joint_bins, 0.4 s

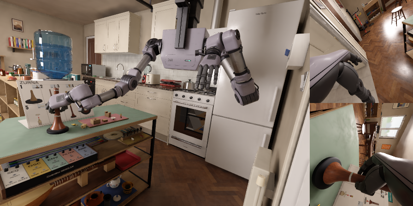R joints 35 8 41 -58 -64 26, 590 -510 122, -36 -71 -61, 89 -45 0, 20, tips 15 29 124, 22 64 126, 5 64 125, -12 60 122, -31 60 110. L joints 22 33 138 -144 115 -153, 403 224 341, 0 0 -100, -100 0 0, 96, tips 15 12 123, 26 -105 124, 5 -106 125, -16 -106 122, -40 -102 103. Torso joints 649. Base. Camera 1084 338 377, -88 -43 -20, -46 89 8

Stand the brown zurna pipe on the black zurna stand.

128 128 125 127 130 131 14 127 128 129 128 128 128 128 128 128 128 128 128 128 128 128 128 128 128 128 128 128 255 128 128 128 128 128 128 128 128 128 128 128 128 128 128 128 128 128 128 128
